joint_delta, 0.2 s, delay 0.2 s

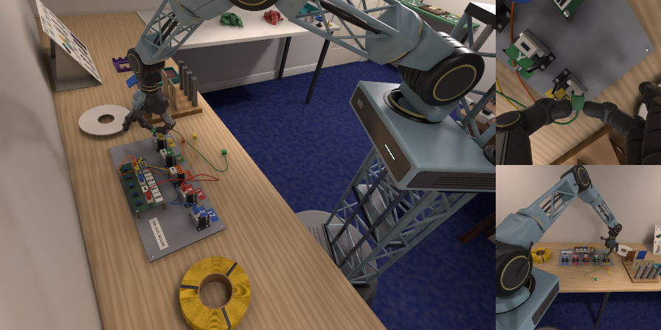R joints -2 67 -31 81 44 42 -26, 813 -223 80, 4 -2 -100, 95 -32 4, 14, tips 0 -21 158, 30 100 174, 0 16 160, -30 100 173. Torso joints 665. Base. Camera 601 589 762, -14 -68 -72, -99 7 12

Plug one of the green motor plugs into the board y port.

R511507510497504498492486t500501500i500510494m500497498r500509495 B500500500
